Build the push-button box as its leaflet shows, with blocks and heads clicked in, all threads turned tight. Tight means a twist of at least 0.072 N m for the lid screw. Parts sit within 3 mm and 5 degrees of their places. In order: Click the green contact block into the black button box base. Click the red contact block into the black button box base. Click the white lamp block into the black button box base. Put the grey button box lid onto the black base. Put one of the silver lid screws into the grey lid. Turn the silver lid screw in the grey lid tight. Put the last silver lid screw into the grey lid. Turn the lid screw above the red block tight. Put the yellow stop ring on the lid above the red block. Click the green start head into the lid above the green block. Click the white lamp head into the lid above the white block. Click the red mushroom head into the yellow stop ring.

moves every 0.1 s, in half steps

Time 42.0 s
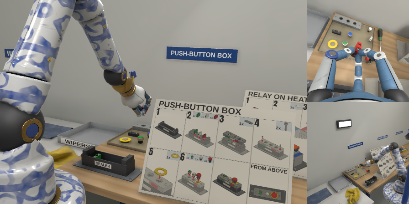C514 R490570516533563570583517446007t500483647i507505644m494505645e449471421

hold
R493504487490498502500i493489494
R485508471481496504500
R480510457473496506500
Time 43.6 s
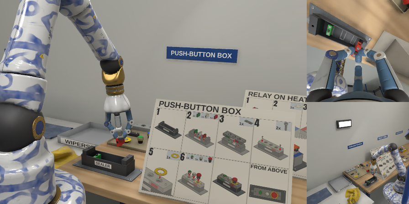C514 R473586478511599498589490456007t500483647i507505644m494505645e439470423

R493552485488498503500
R499534494496500501500
R500512498
Rt500517491i494489494m508487492
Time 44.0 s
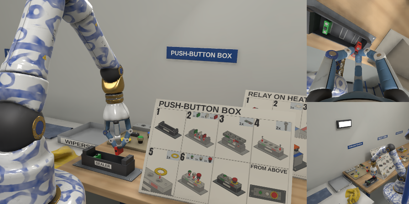C514 R472592477510599495589489457007t500483647i507505644m494505645e439473428

hold
R500502502
R500516500
R498530500498500498500
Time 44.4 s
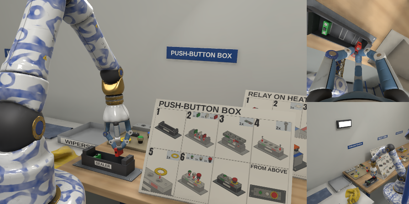C514 R472594477510599495589489457007t500483647i507505644m494505645e440473429

R498540500496500499500
R498544502496500499500
R498540500
R498534500498500498500
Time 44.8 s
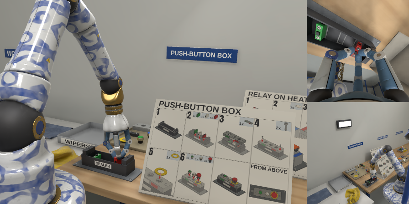C514 R472603477511599492589487457007t500483647i507505644m494505645e440478436

R498520500
hold
hold
hold
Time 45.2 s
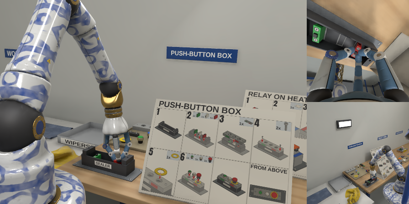C514 R472605477511599491589486457007t500483647i507505644m494505645e440479438

hold
R502502498498498498500
R503506495
R503508497498498498500
R502508500i495489495m507487493
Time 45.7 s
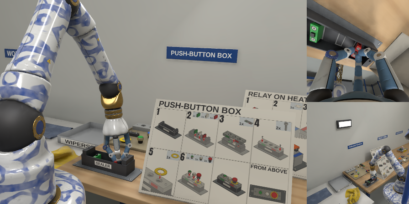C514 R472606476512599490590485458007t500483647i507505644m494505645e440480439

R500508500
R498510500
R498510498
hold
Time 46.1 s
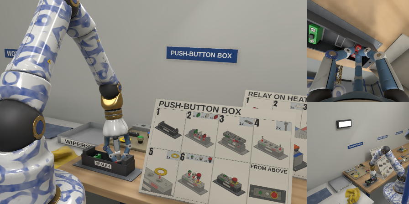C514 R472606477513599490590484458007t500483646i507505645m494506645e440480440

hold
hold
R502506498
R502506500
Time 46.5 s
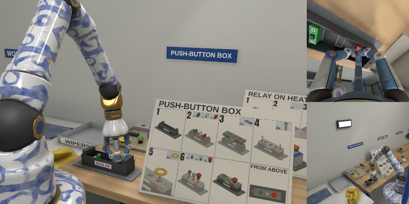C514 R472607477513599490590484458007t500483646i507505644m494506645e440480440

hold
R502506502
hold
R502506502
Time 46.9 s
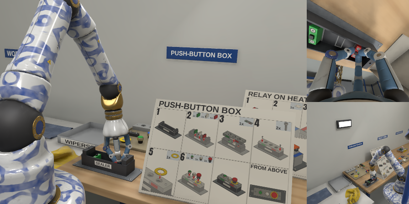C514 R472607477512599490590485458007t500483646i507505644m494506645e440481440

hold
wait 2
R500506500
hold
hold
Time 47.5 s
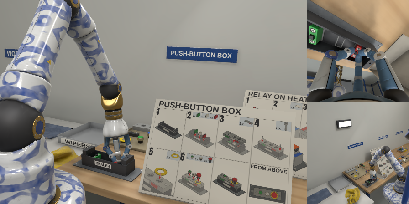C514 R472607477512599490590485458007t500483646i507505644m494506645e440481440

R500492498
R501480496
R501482496
R500492498
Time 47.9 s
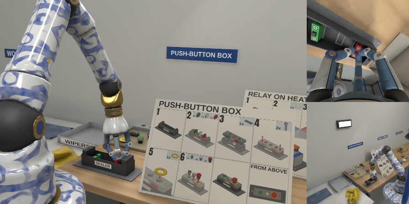C514 R472604476513599490590485458007t500483646i507505645m494506645e439479438

Rt500517491i495488494
hold
hold
R500504498502504502500
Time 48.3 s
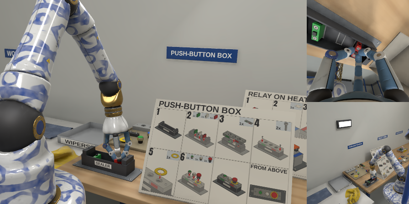C514 R472604477512599490590485458007t500483646i507505645m494506645e439479438

R502508498503508503500
R502510500
R500510502502502502500
R498512500
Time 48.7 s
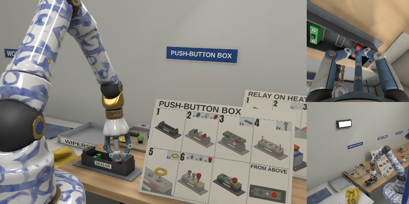C514 R472606477511599492588487455007t500483646i507505645m494506645e440480439

R498510498
R498508500
hold
hold
R500502500
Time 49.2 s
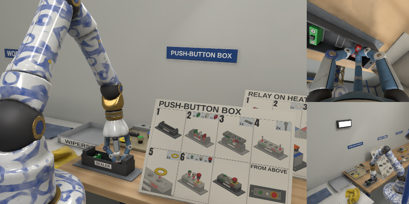C514 R472607477511599492588487455007t500483646i507505644m494506645e441480439

Rt500513494i496491496m505490495
R500500500t500505498i499497499m502496499
Rt500499500i501500500m499500500
Rt500499500i501501500m499501500
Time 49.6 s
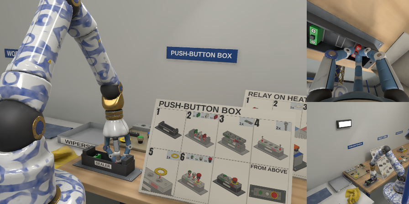C514 R472606477511599492588487455009t500482646i508506645m494506646e441480439

Rt500498500i502501500m498501500
hold
R498500500t500498500i502500500m498500500
Ri503501500m497500500
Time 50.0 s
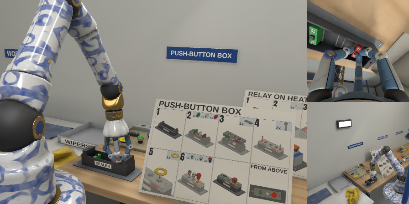C514 R472607477511599492588487455013t500480646i509507645m493508646e441480439

Rt500500499i504500500m496500500
Rt500502500
Rt500501500i504501500m495501500
Rt500499500i508503501m489504500
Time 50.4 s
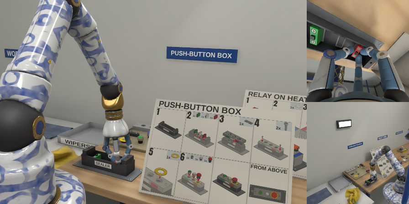C514 R472607477511599492588487455015t500481646i512508644m490508645e441480439

Rt500498500i510504502m486504501
Rt500498500i511504502m485504502
R502500498i511503503m485504503
R502496498i511503503m485503504
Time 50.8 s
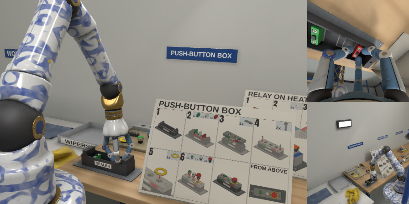C514 R472606477511599492588487455023t500478646i516511644m485511643e440480439

R502488498i511503504m485503505
R502482498503500503500i511502504m486503505
R502480498506498509500
R503480497511496514500m490502503
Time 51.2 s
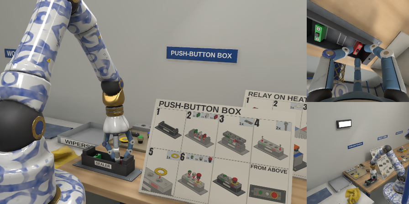C514 R472603477508599494589490455037t500478646i525513648m474513647e442478435

R504484499512496518500i502500501m501500501
R502490500509498512500i494499499m508498499
Ri492498498m510498498
hold
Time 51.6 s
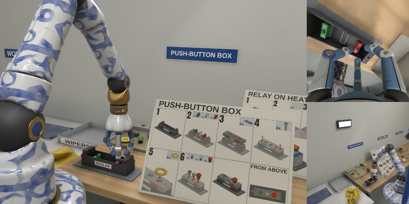C514 R472601477500600500590500456034t500478646i523512648m477512648e446476431

hold
Rt500502501i496499500m503498500
Rt500504501i495498500m504497500
Rt500505500i495497500m504497500
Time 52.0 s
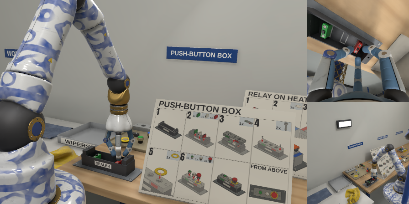C514 R472601477500600500590500456026t500480647i518511647m482511647e446476431

Rt500506500i495497500m505497500
Rt500506500i495497500m505498500
Rt500505500i495497500m505497500
Rt500506500i495497500m505497500
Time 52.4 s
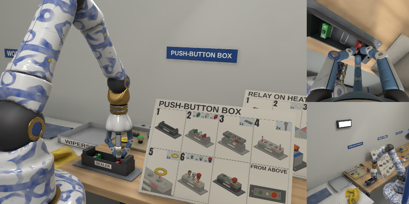C514 R472601477500600500590500456012t500487647i512507647m487508647e446476431

Rt500506500i495497500m505497500
Rt500506500i494497500m505497500
Rt500505499i494497499m505497499
Ri495497499m505497499
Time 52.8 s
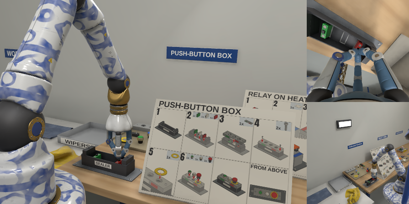C514 R472601477500600500590500456001t500493647i507505648m492505647e446476431

R500508500500498502500t500505498i494496497m505497497
R500516500i494496496m506497497
R500518500500500502500t500506498i494496496
R500514500
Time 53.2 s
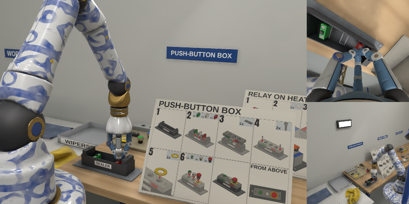C514 R472603477499600501590501457000t500493647i506504647m493504647e447477433

R500512498
R500516498t500510494i489493493m511493493
R500520498t500515491i483489488m517490488
R500522498t500516490i481489487m519489487
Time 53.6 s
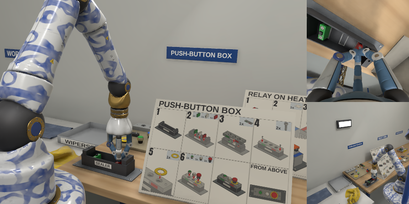C514 R472604477499600501590501457000t500494647i506504646m493504646e448477433

Rt500515491
hold
hold
R498494498t500512493i484491490m516491490e504496491
R498462498t500500497i496498496m504498496
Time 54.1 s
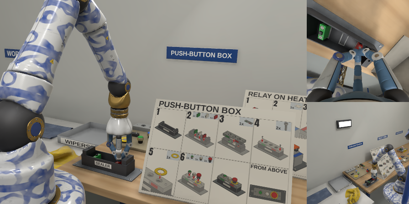C514 R472603477499600501590501457000t500495647i506504646m494504646e448477432

R500424500t500486500i510505500m490505500
R502396498t500482500i515508500m486508500
R500390500
R500390500m492505501
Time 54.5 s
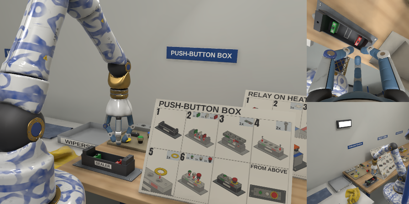C514 R472585477499600501590502457025t500478646i517510646m483510646e444470421

R505390503502502498500t500498500
R508394508505502497500
R518416525517506494500
R527440539526508490500
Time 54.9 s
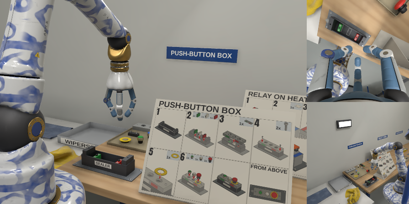C514 R474564479501600507589502455032t500476646i521512646m480511646e440466410

R533464546532510489500
R533482546534510488500
R533488548534510486500
R533490546534510486500
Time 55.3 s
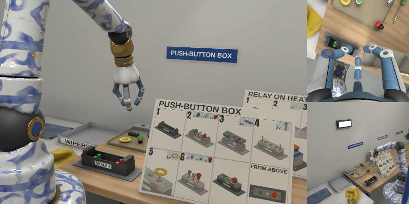C514 R481558490511595529586505450032t500476646i521512646m480512646e439465407

R533490546536510486500
R533490546536510486500
R533490548536510486500
R533490548536510488500
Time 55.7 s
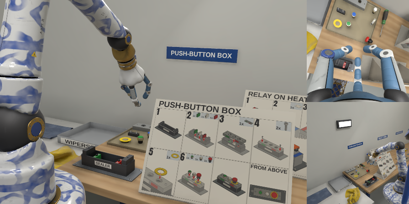C514 R488556500523583550583510446032t500476646i521512646m480512646e439465407

R533490548536510488500
R531492546534510486500
R527494539528508487500
R521496528523506491500
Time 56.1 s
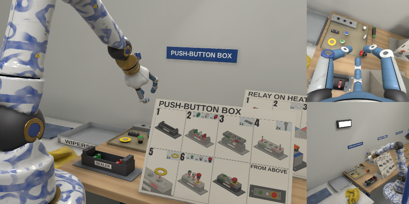C514 R495554510533568566581516443032t500476646i521512646m480512646e443466410

R512496516
hold
R497498503502500500500
hold
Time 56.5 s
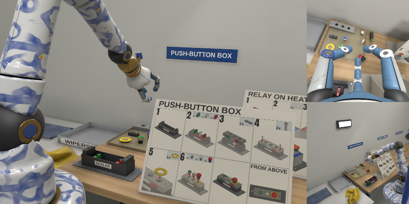C514 R496553512536563569580517443032t500476646i521512646m480512646e445466410

hold
B501499500
B504493504
B510482511
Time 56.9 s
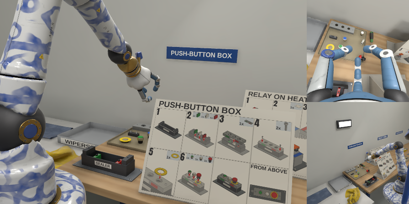C514 R496553513536563569580517443032t500476646i521512646m480512646e446466410

B517469519
B524459525
B529452529
B531448531
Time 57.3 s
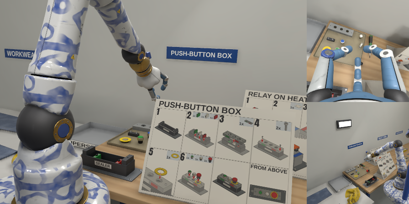C514 R505553519531563571584517448032t500476646i521512646m480512646e461466413

B531447532
B529451529
B525458525
B518468519
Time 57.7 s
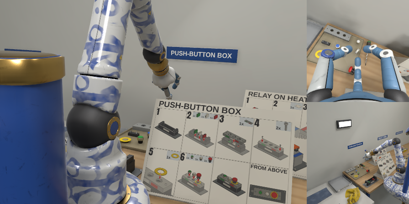C514 R517553528525563574588518456032t500476646i521512646m480512646e482466419

B511480513
hold
hold
hold
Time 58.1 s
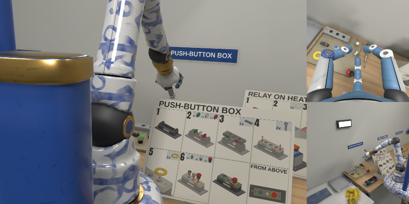C514 R519553531523563574589517458032t500476646i521512646m480512646e487466421

hold
hold
R500500500
hold
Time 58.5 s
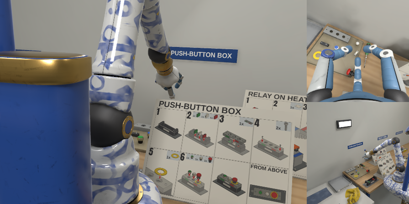C514 R519553531523563574589517458032t500476646i521512646m480512646e486466420

hold
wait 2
R500500502
R502504510498500504500
R505508524492500510500
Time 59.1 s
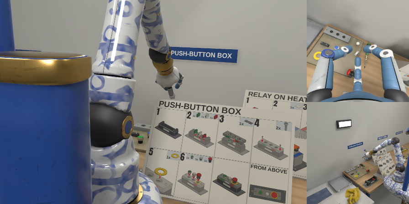C514 R519554532522564573589519457032t500476646i521512646m480512646e487467421

R510514536489500515500
R512522545485500519500
R516528551481500523500e529532563
R521534553475502525500e533540571
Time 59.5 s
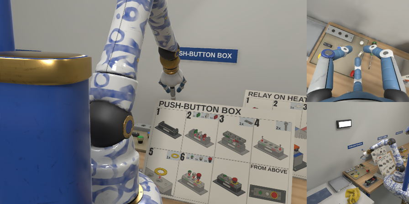C514 R522559541512575565585526454032t500476646i521512646m480512646e491471432

R526538549471504523500e534550576
R528542543467504522500
R528546533465506520500
R527546521461508516500
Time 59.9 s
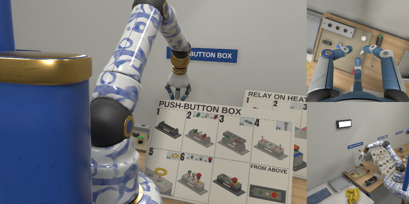C514 R527569549501590543579526445032t500476646i521512646m480512646e497483449

R526546509461510512500
R522542499460510508500
R516536491462510504500
R511530487466510502500
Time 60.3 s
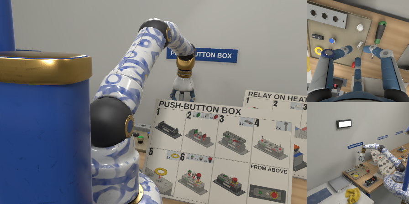C514 R531577548498599516574512434032t500476646i521512646m480512646e500500463

R505524486472510499500
R503518486476508497500
R501510488482504497500
R500506492490502498500
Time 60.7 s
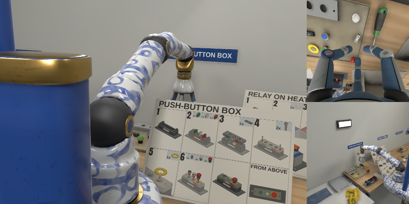C514 R532581545500600501571501429032t500476646i521512646m480512646e501510469

hold
hold
hold
R500516500
R500536500
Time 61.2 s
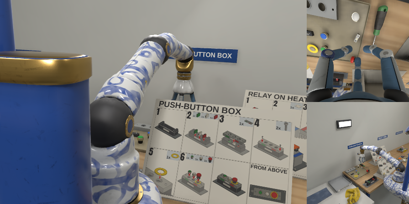C514 R532582545500600500570500429032t500476646i521512646m480512646e501511470

R500556500
R500564500
R500558500498500500500
R500542500
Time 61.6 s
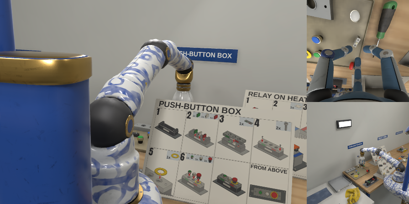C514 R532594544500600499570500429032t500476646i521512646m480512646e501515471

R502522500
hold
hold
hold
hold
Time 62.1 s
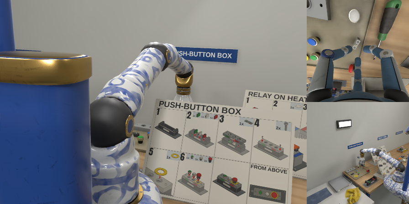C514 R532597545500600499570499429032t500476646i521512646m480512646e501517472

R498520500502500502500
R498542500
R498552500502498500500
R498546500
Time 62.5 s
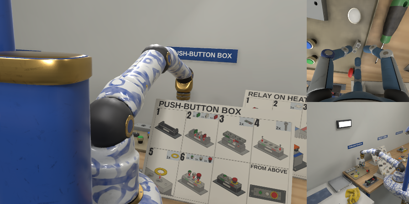C514 R532604545500600500571500429032t500476646i521512646m480512646e501519472

R498526500
R500510500
hold
hold
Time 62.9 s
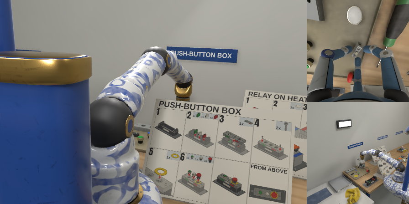C514 R531607545500600501571501430032t500476646i521512646m480512646e501520473

Rt500503500i498499500m502499500
Rt500505500i496498500m504498500
hold
Rt500505500i496498500m504498500
Rt500505500i496498500m504498500
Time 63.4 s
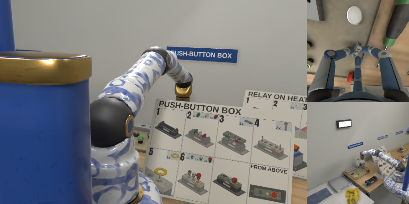C514 R531607545500600501571501430023t500481646i517510646m483510647e501520473

Rt500505500i496498500m504498500
Rt500499500i496498500m504497500
Rt500499500i496497500m500499500
Ri496497500
